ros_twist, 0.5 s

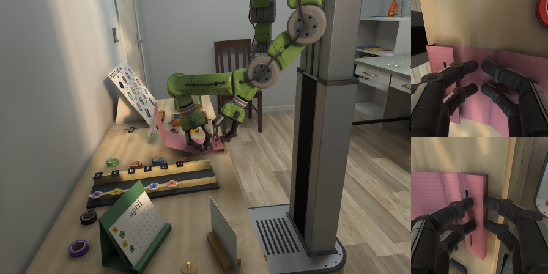R 283 -23 23, 53 3 -85, -84 -4 -53, 14, tips 19 -15 147, 18 15 146, -18 15 147, -18 -12 146. L 356 38 18, -27 -1 -96, 96 5 -27, 3, tips 18 9 146, 18 -10 146, -18 -10 146, -18 10 146. Base. Camera 386 1067 503, -4 -92 -40, -100 7 -7

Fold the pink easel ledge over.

right_twist: {linear: {x: 0.001, y: 0.000, z: 0.000}, angular: {x: 0.00, y: 0.00, z: 0.00}}
right_gripper: {position: 0.013}
right_thumb: {thumb_x: 0.000, thumb_y: 0.000, thumb_z: 0.000}
right_index: {index_x: 0.000, index_y: 0.000, index_z: 0.000}
right_middle: {middle_x: 0.000, middle_y: 0.000, middle_z: 0.000}
right_ring: {ring_x: 0.000, ring_y: -0.003, ring_z: 0.001}
left_twist: {linear: {x: 0.020, y: 0.002, z: 0.083}, angular: {x: 0.01, y: -0.04, z: 0.00}}
left_gripper: {position: 0.041}
left_thumb: {thumb_x: 0.000, thumb_y: 0.032, thumb_z: -0.005}
left_index: {index_x: 0.000, index_y: -0.028, index_z: 0.000}
left_middle: {middle_x: 0.000, middle_y: -0.028, middle_z: 0.000}
left_ring: {ring_x: 0.000, ring_y: 0.029, ring_z: -0.005}
cmd_vel: {linear: {x: 0.000, y: 0.000}, angular: {z: 0.000}}
